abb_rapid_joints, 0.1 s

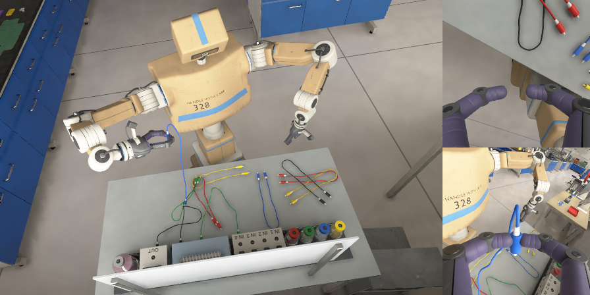R joints 136 61 -104 84 -62 85 129, 331 -253 579, -18 92 -34, 91 29 30, 6, tips 0 -12 128, 0 11 129. L joints 113 39 -127 111 -64 16 -98, 337 294 172, -13 -3 -99, 24 -97 0, 21, tips 0 19 130, 0 -19 131. Torso joints 571. Base. Camera 935 -284 1312, -53 18 -83, 44 89 -9
T_ROB_R: MoveAbsJ [135.9,61.0,-104.3,83.8,-62.4,85.2,129.0], vmax, fine, tool0;
T_ROB_R: g_MoveTo 5.8;
T_ROB_R: Set_thumb [0.0,-11.7,128.4];
T_ROB_R: Set_index [0.0,10.7,129.3];
T_ROB_L: MoveAbsJ [112.8,39.0,-126.8,110.8,-64.3,15.9,-98.2], vmax, fine, tool0;
T_ROB_L: g_MoveTo 21.4;
T_ROB_L: Set_thumb [0.0,19.4,130.2];
T_ROB_L: Set_index [0.0,-18.6,130.6];
Set_torso [571.1];
Set_base [0.0,0.0,0.0];

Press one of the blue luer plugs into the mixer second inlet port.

T_ROB_R: MoveAbsJ [136.9,58.7,-93.6,82.1,-59.7,78.0,128.9], vmax, fine, tool0;
T_ROB_R: g_MoveTo 0.0;
T_ROB_R: Set_thumb [0.0,5.5,117.2];
T_ROB_R: Set_index [0.0,-18.1,106.3];
T_ROB_L: g_MoveTo 21.6;
T_ROB_L: Set_thumb [0.0,19.6,130.3];
T_ROB_L: Set_index [0.0,-18.9,130.8];
